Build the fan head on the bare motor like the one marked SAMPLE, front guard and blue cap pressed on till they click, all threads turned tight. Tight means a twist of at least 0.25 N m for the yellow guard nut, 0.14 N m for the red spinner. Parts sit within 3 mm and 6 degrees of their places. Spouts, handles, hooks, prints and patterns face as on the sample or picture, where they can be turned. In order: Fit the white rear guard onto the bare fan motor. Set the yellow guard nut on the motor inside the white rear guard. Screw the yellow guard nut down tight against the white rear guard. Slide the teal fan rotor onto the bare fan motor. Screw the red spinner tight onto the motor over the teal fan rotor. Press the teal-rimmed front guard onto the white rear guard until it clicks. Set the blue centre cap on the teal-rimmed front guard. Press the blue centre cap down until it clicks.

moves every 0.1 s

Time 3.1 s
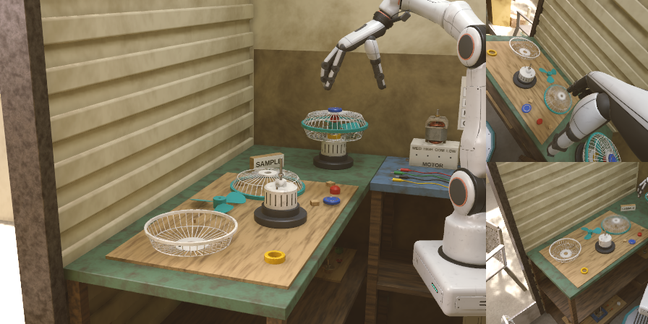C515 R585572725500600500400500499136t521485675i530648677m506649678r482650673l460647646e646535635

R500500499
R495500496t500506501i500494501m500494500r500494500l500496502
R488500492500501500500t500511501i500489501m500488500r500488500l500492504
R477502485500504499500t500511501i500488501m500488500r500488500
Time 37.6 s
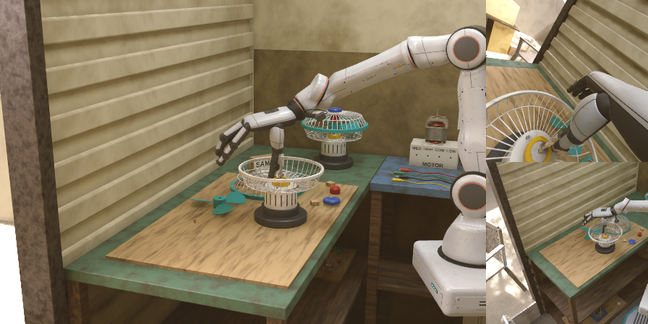C515 R505621672468595496406468486134t515492676i530647677m506647678r482647673l460646646e638536633

R524500505t502492498
R524499494t504497499
R520500486t506501501
R514501480t508503501
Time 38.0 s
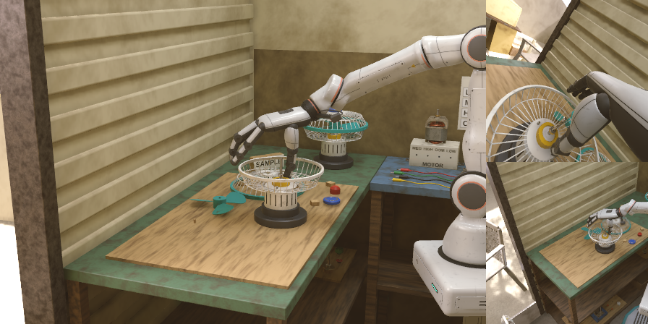C515 R514621669467594497407467485136t514486674i530647677m506647678r482647673l460646646e645535629

R506501476t510504502
R495501475t511505502
R486500477t510507502
R479500485t506508502
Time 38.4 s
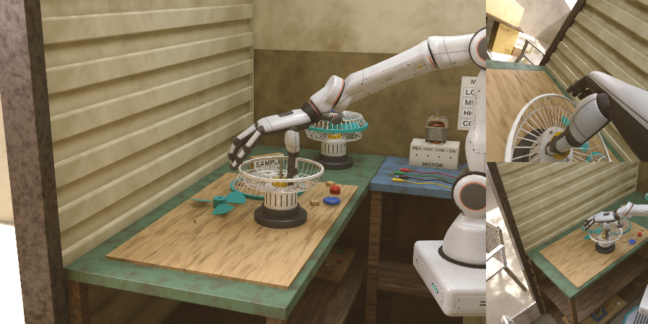C515 R512621660469595497406469486136t527486675i530647677m506647678r482647673l460646646e649535626

R475500495t501506501
R476500505t498503501
R480499512t495502500
R487494519
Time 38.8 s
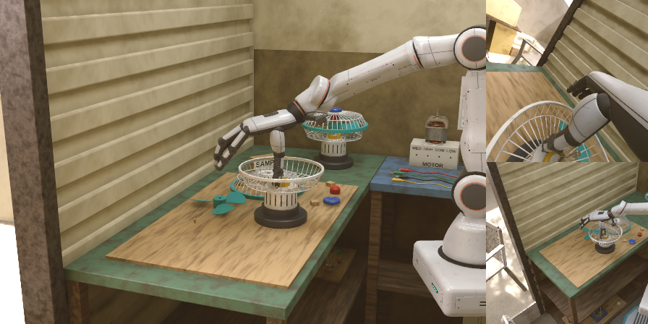C515 R503621661469595496406469487136t534488675i530647677m506647678r482647673l460646646e641535630

R492491520t489505501
R499493504t488501500
R506497484t495497500
R516499478t498495500
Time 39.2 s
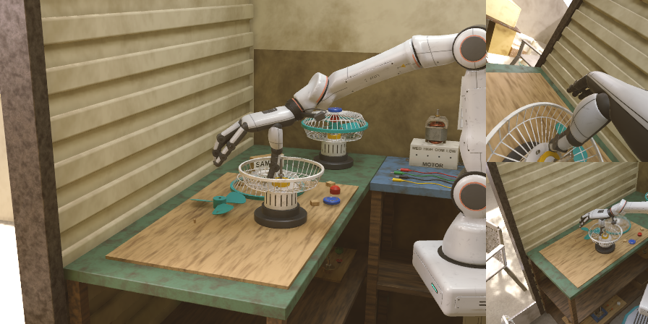C515 R503619661468595496406468486134t521492676i530647677m506647678r482647673l460646646e641535630

R524499485
R528500498t501493499
R526501509t502494498
R519500518
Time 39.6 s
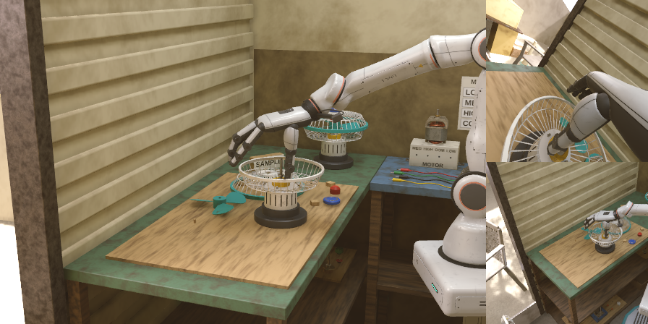C515 R513619660467594497407467486136t521486676i530647677m506647678r482647673l460646646e650535626

R512500523
R506500517t499500500
R502500507t499501501
Rt500502501
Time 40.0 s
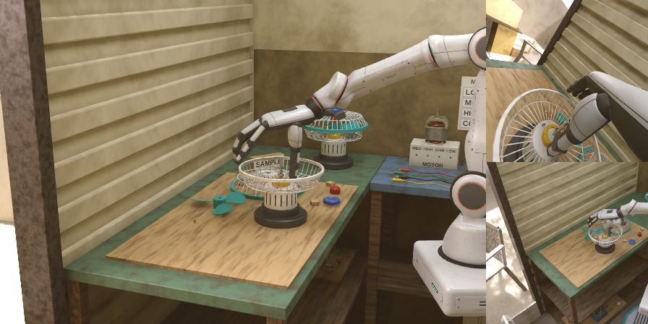C515 R516619667468595496407467486136t521484675i530647677m506647678r482647673l460646646e649535626

hold
hold
hold
R503497500500501500500t500505501i500496500m500496500r500497500l500499500
R505495501500502500500t500510501i500490501m500491501r500491500l500495503
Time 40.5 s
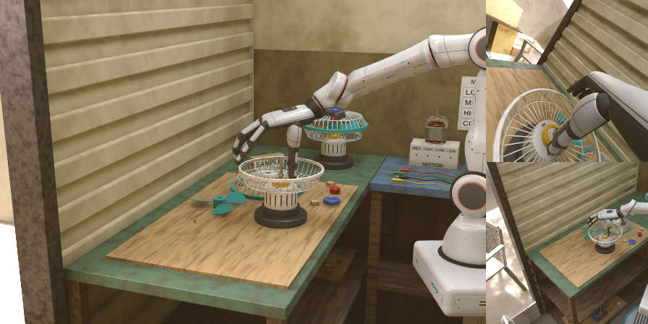C515 R516619667468595496406468486136t522486676i530647677m506647678r482647673l460646647e650535626

R506495501500503499500t500513500i500487500m500487500r500488500l500493504
R505498501500503498500t500510500i500488500m500488500r500488500
R505501501501502498500i500489500m500488500r500488500l501494503
R505502501501502498500i500488500m500488500r500488500l501492504
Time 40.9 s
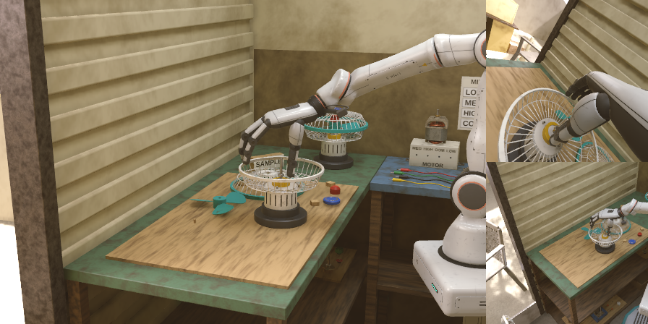C515 R518618667470595498405470490108t522501679i530630678m506631678r482632673l460638651e652535624

R506503500500503497500t499487498i500488500m500488500r500488500l501491504
R505504500500503496500i500489500m500488500r500488500l500491503
R505504500500502495500i500488500m500488500r500488500l500491502
R505504500500502495500i500488500m500488500r500488500l500488501
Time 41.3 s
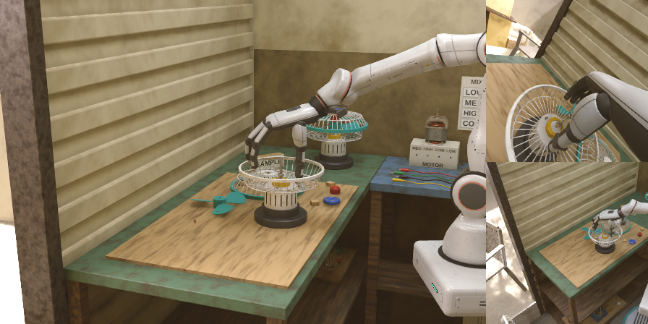C515 R521620667475597499403475494105t521489676i530615678m506616678r482617673l461626655e653535624

R505504500500503495500t501501500i500494500m500493500r500494500l500487500
R504504500501503494500t501510502i500499500m500501500r500496500l500489500
R504505500501502493500t500503500i500498500m500498500r500498500l499500500
R504506500500502493500t500506500i500496500m500495500r500495500l500498500
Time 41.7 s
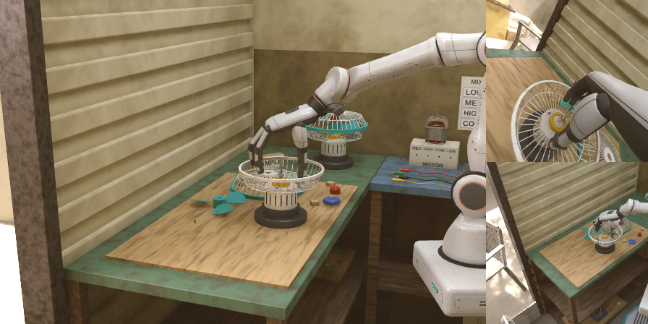C515 R523622668484599501401484497094t522495678i530609678m506611678r482609673l461613655e653535624

R504507500500502493500t500508499m500495500r500496500l500495500
R504508500500502492500t500510500m500497500l501495500
R504510500500503492500t500510500l500496500
R504512500500503492500t500511500
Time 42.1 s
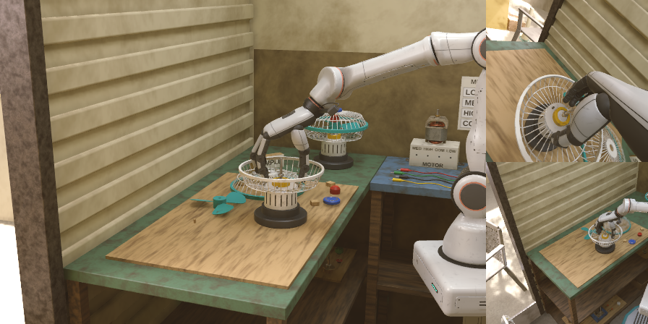C515 R525626668495600500400495501080t522504677i530605678m506605678r482605673l461609655e650535626

R502508500501501495500t500511500
Rt500513500
Rt500514500
R501502499500500501500t500514500
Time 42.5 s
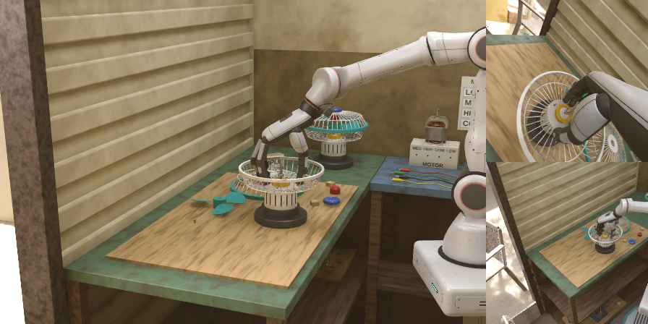C515 R526628668501600501400501503067t521517677i530605678m506605678r482605673l461608655e648535627

Rt500505500i500498500m500499500
Rt501512498i500493499m500496499
R500501500t501515498i500488498m500492499r500491500l500491500
R500501500t501522496i500485497m500491498r500490500l500490500
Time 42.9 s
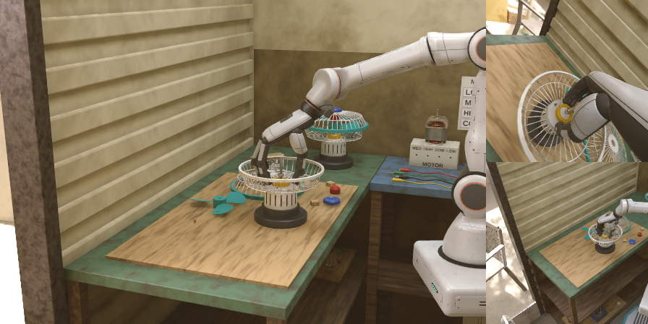C515 R526628668500600501400500503048t522531676i530598677m506601677r482604673l461606655e648535627

R500501500t501521496i500486498m500491499r500490500l500490500
Rt501521495i500485497m500492499r500494500l500494500
Rt501522495i499484497m500493499r500495500l500495500
Rt501523495i499484497m500492499r500496500l500496500
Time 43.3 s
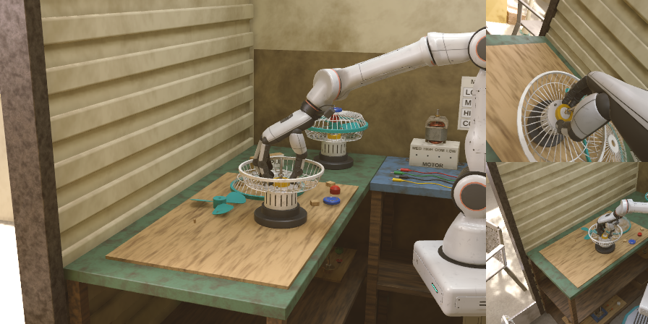C515 R526628668499600501400499503041t522533676i530596678m506596677r482593673l460595655e648535627

Rr500497500
Ri499484496
hold
R501501500500504500500
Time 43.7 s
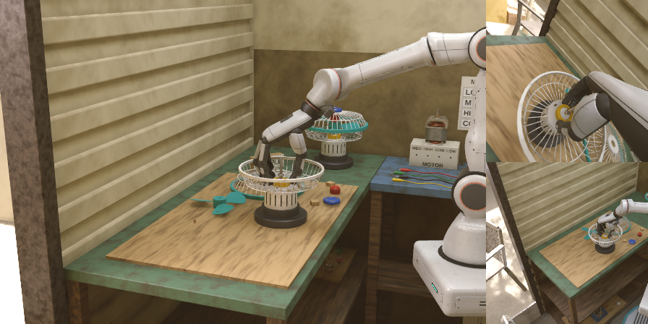C515 R526628667499600501400499504041t522532676i529595678m506595678r482590673l460593655e648535626

R501501500500508500500
R501501500500510499500
R501501501500511499500
R501501500500511500500
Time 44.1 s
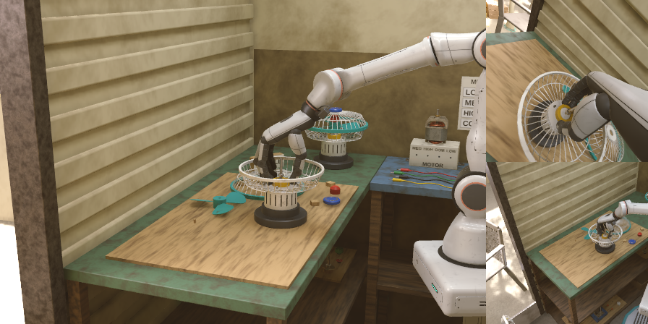C515 R526628667500600501401500517041t520533676i530595678m506595678r482590673l460593655e650535626

R501501501500511500500t505524494m500492497
R501501501500511500500
R501501501500511500500
R501501501500511499500
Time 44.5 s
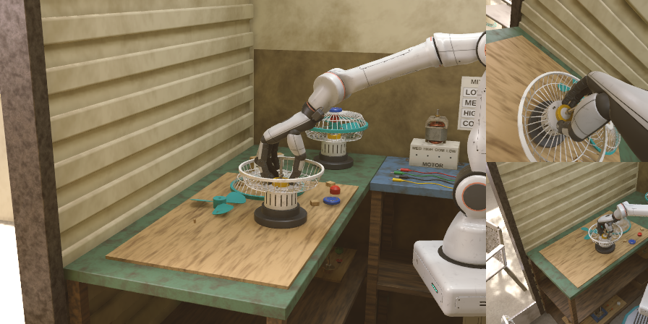C515 R525628667499600500406499534041t519533676i530595678m505596678r482590673l460593655e652535625

R501501501501511499500
R501501502501511500500
R502501502500511500500t507523495
R502501502500509499500
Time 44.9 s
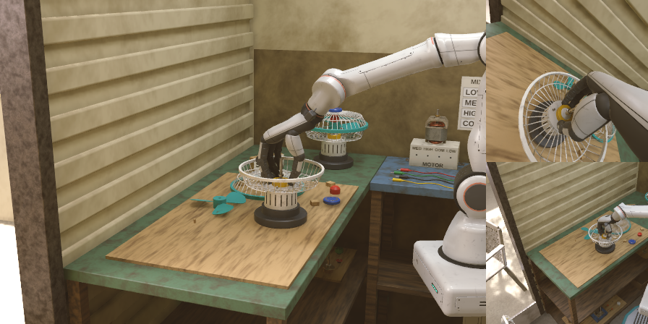C515 R525628667499600501412499547040t519534676i530594678m505597678r482590673l460593655e652535625

R502501502500506499500
R502501502500505500500
R502501502500505500500t509523495m500490497
R502501502500505499500
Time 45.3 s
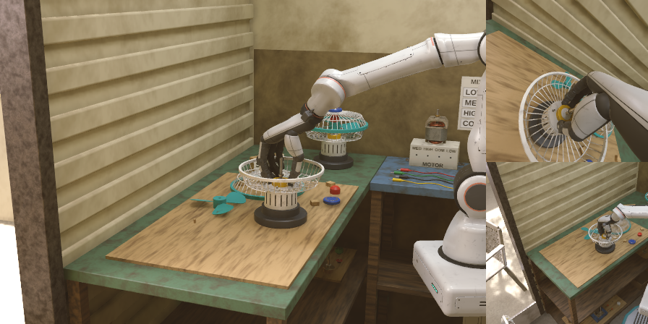C515 R525628667499600501414499551040t519534676i530593678m506597678r482590673l460593655e652535625

R502501503500505499500
R503501503500505499500
R503501502500505500500
R503501502500506500500
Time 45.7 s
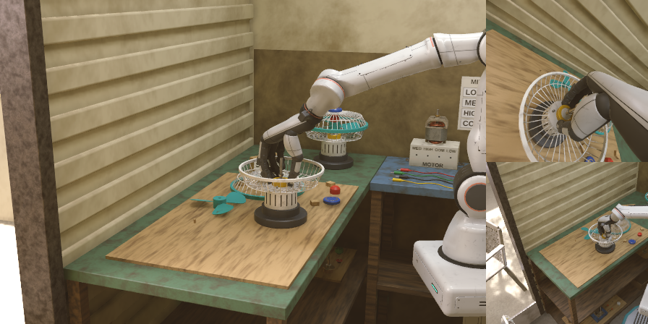C515 R525628667499600501417499555040t520534676i530593678m505597678r482590673l460593655e652535625

R503501502500506499500
R503501502500506499500
R503501502500505500500
R503501502500505500500t509523494
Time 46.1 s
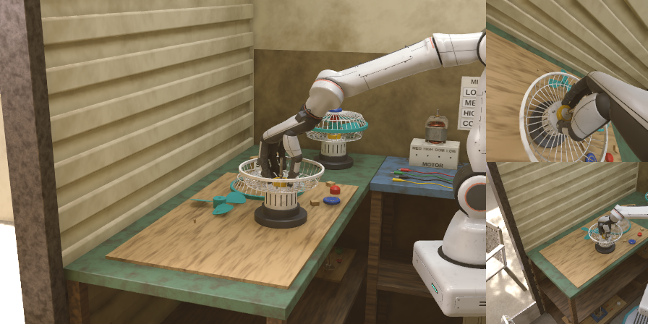C515 R525628667499600501420499560040t520534676i530593678m505597678r482590673l460593655e652535626

R503501502500506499500
R501499500500499500500
hold
hold
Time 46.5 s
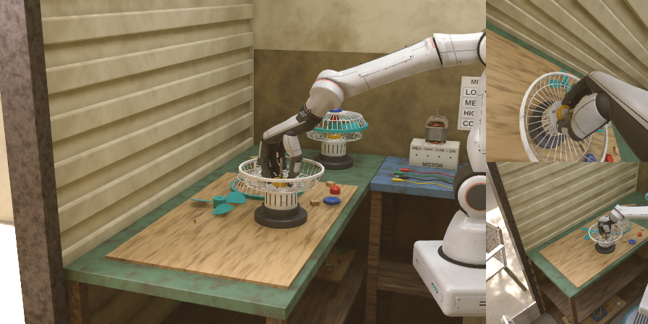C515 R525628667499600501419499559040t522534676i530593678m505597678r482590673l460593655e652535626

R501499501
hold
R501499501500503500500t508522495m501489496
R503499503500507500500
R504499504500510500500
R504499504500512500500
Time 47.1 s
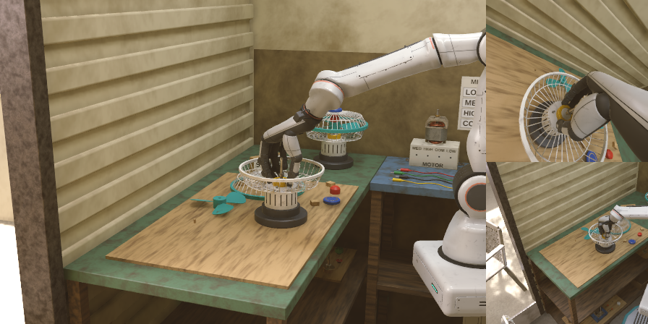C515 R525628667499600501423498564040t522534676i530593678m506597678r482590673l460593655e652535626

R503499502500512500500
R502499501500509500500
R502499501500506500500
R502499501500505500500
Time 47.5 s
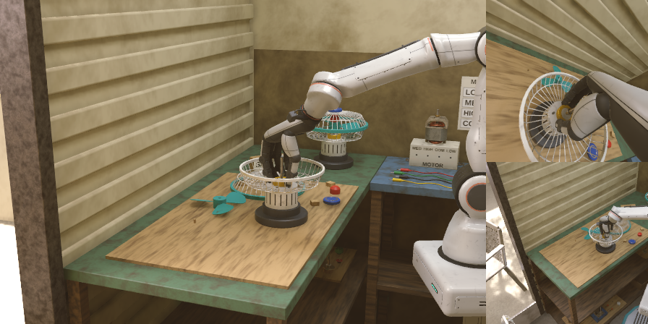C515 R525628668498600501431498572040t523534676i530593678m506597678r482590673l460593655e650535626

R502499501500505500500
R502499501500505500500
R503499501500506500500
R503499501500509499500
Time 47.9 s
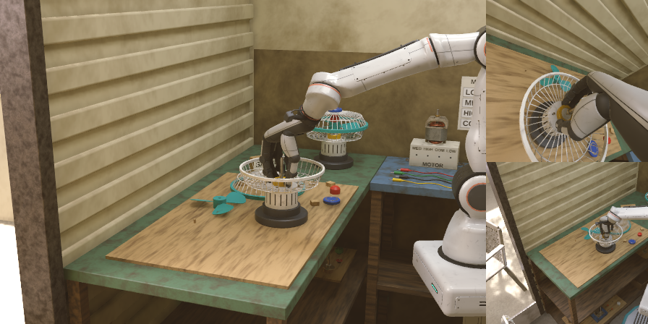C515 R525628668498600501435498576040t524534676i530593678m506598678r482590673l460593655e650535626

R503499501500511499500
R503499500500512500500t501520495m500487495
R504499501500511500500t498517495
R504499501500507500500
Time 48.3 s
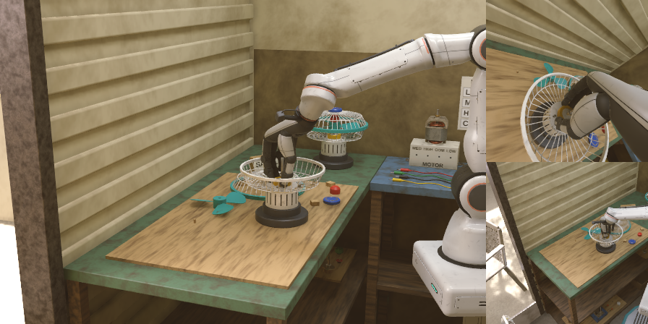C515 R525628668498600501447498585036t527538676i530592677m505598678r482590673l460593655e647535627

hold
Rt499517496i499489497m501486495
hold
R501499500500500500500
Rt498517496
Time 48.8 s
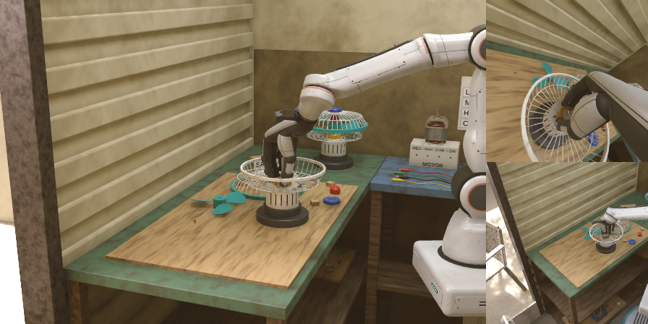C515 R525628668498600501448498586036t526537676i530591677m506597678r482590673l460593655e646535627

hold
hold
R501499500500500500500t497518495i499490497
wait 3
Rt497516496i499492498m501488496
Rt499507498i500496499m501494498
Rt500499500i500501500m500501500
Rt500499500r500501500l500501500
Rt500499500i500502500m500502500r500502500l500502500
Rt500498500i500502500m500502500r500503500l500504500
Rt500496500i500504500m500504500r500505500l500505500
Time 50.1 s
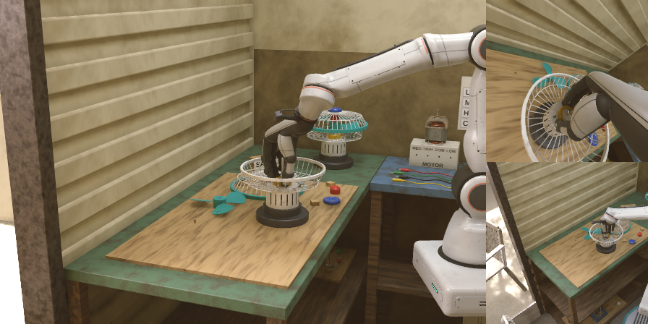C515 R525628668498600501448499586042t526534676i530594678m506600678r482592673l460596655e646535627

Rt497492501i500512500m500505500r500512500l500511500
Rt497494501i500510500r500512500l500512500
Rt497498501r500509500
Rt497500500
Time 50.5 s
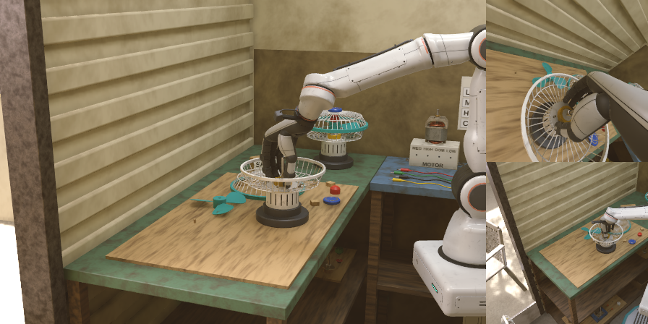C515 R525628668498600501448499586055t523528677i530604678m506605678r482605673l460608655e646535627

R502500500500495499500t497500500
R504500501501486499500
R505500501501480500500
R505500501500477500500
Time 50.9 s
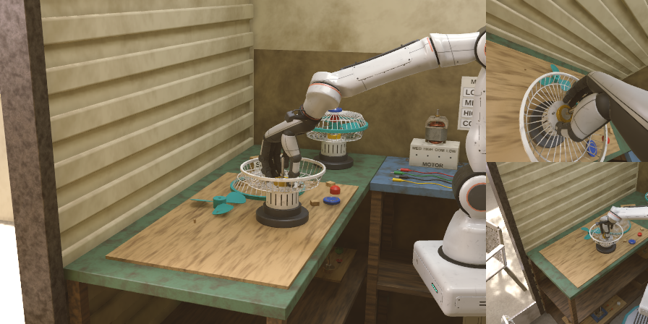C515 R526628668499600501431499572054t521529676i530604678m506605678r482605673l460608655e650535626

R504500502500476500500
R503500502500477501500t499498501
R503500501500478501500
R502500501500480500500
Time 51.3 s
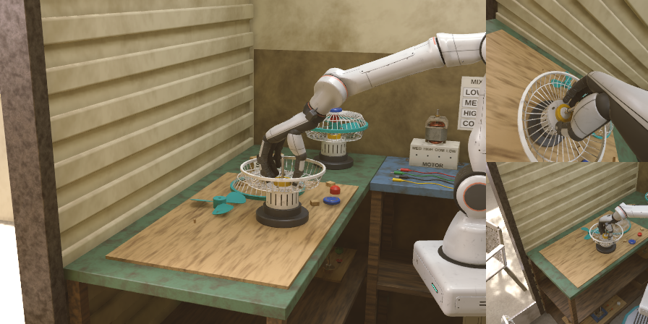C515 R527628669499600501412499548054t521529677i530604678m506605678r482605673l460608655e653535625

R501501501500480500500
R501501500500480501500t499498500
R502500500500479501500t499498500
R501500501500479501500
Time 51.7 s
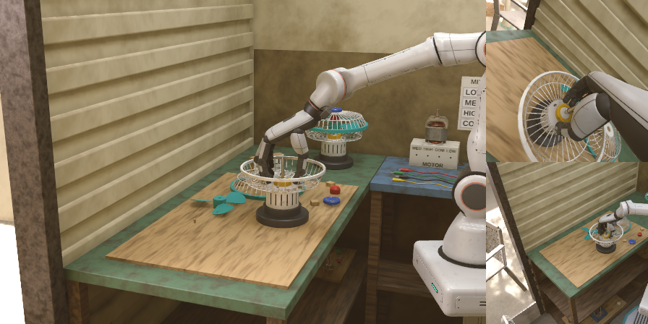C515 R527628669499600502401499515055t521529677i530604678m506605678r482605673l460608655e652535625

R500500501499485501500
hold
hold
R501500500500500500500t500499499
hold
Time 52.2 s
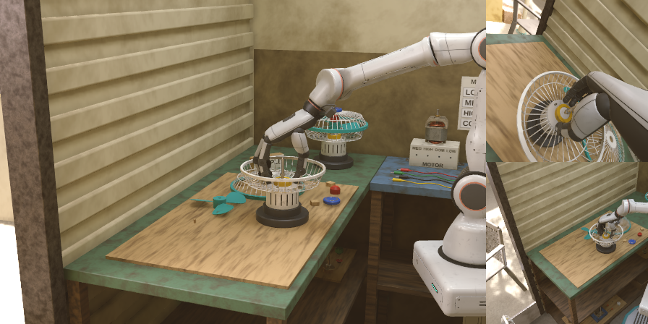C515 R527628669499600501400499506056t521528677i530604678m506605678r482605673l460608655e650535626

hold
Rt501500500m500499500r500499500l501499500
R501500499t501504501i500496501m500495500r500495500l501495500
hold
Rt500504500i500496500m500495500r500495500l500495500
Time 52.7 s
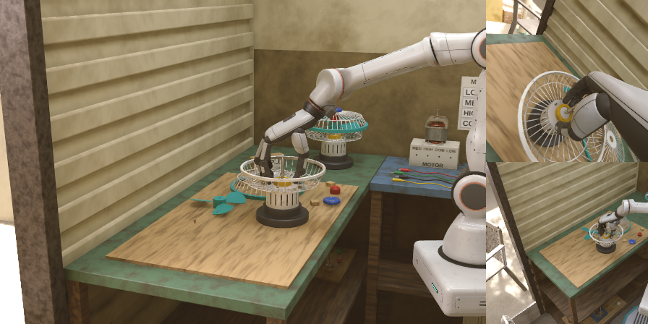C515 R527628669499600501400499506049t521530677i530601679m506601678r482601673l461604655e650535626

R500501500t500505500i500493500m500495500r500495500l500496500
Rt500505500i500493500m500495500r500495500l500495500
Rt500505500i500499500m500495500r500495500l500495500
Rt500503499i500497499m500499499r500494500l500494500
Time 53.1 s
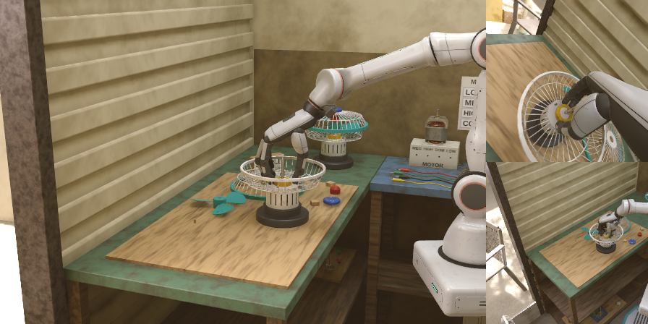C515 R527628669499600501400499506044t521532677i530598679m506597678r482595673l461599655e650535626

Rt501514497i500492498m500497499l500495500
Rt502523494i499486496m500495497
Rt503528493i499483496m500492498
hold
Rt503527493m501492498l500499500
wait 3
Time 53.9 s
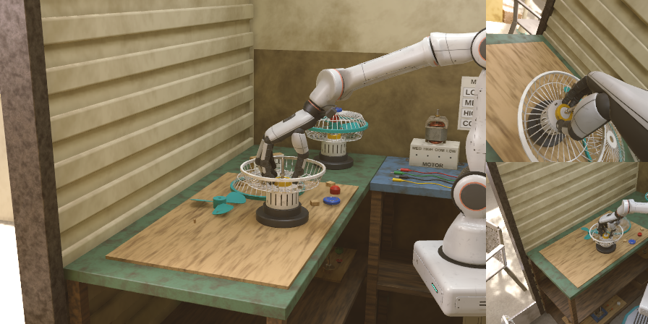C515 R527628669499600501400499506041t521534676i530597678m506596678r482591673l461593655e650535626

hold
R500500500500503500500
R500500500500508500500
R500500500500510500500
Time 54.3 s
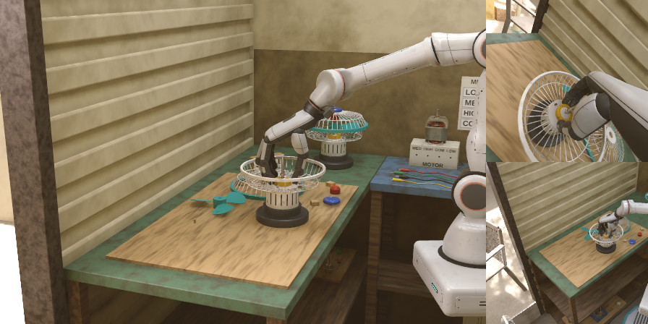C515 R527628669499600501401499513041t519534676i530597678m506597678r482591673l461593655e651535625

R500500501500510500500
R500500501500511500500
R500500501501511500500t508527493
R500500502501509500500
